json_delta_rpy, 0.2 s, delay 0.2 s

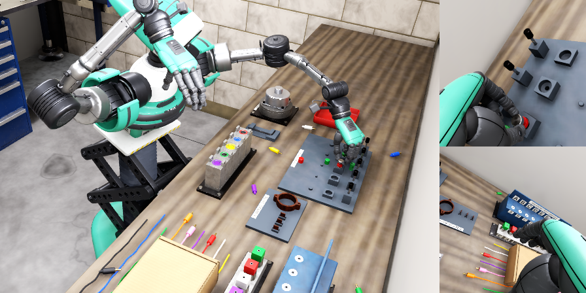R 430 -253 1239, 0 0 -100, 100 0 0, 96, tips 15 -12 123, 21 106 124, 4 106 125, -13 107 122, -28 104 102. L 707 202 937, 0 0 -100, -95 31 0, 4, tips 15 -33 124, 16 -60 125, 7 -44 72, -10 -40 63, -21 -39 57. Base. Camera 1051 -952 1744, -48 67 -57, 78 62 7

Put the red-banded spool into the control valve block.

{"left": {"position": {"x": -8.7, "y": -4.5, "z": 23.4}, "rotation": {"roll": 0.0, "pitch": 0.1, "yaw": -1.5}, "grip": 0.00, "middle": {"middle_x": 0.0, "middle_y": -0.1, "middle_z": -1.7}, "ring": {"ring_x": 0.1, "ring_y": 0.0, "ring_z": -1.7}}}
